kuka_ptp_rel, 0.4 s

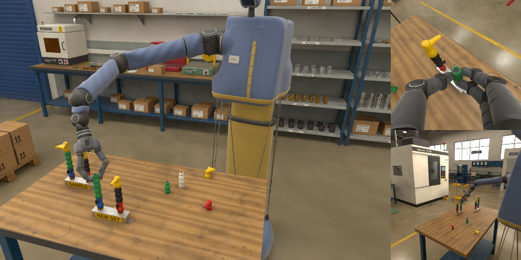R joints 74 50 -85 72 -49 17 153, 973 -359 199, 32 54 -78, 78 -61 -10, 10, tips 0 -16 175, 15 19 177, -15 14 176. Torso joints 933. Camera 1694 484 867, -82 -42 -40, -46 89 1

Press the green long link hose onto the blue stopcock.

PTP_REL {A1 -0.59, A2 -0.68, A3 -0.04, A4 -1.25, A5 0.33, A6 0.28, A7 -0.59}
GRIP(0.0)
SET_thumb({thumb_x 0.0, thumb_y 0.0, thumb_z -2.0})
SET_index({index_x 0.0, index_y 3.9, index_z 2.9})
SET_middle({middle_x 0.0, middle_y -2.4, middle_z -2.1})
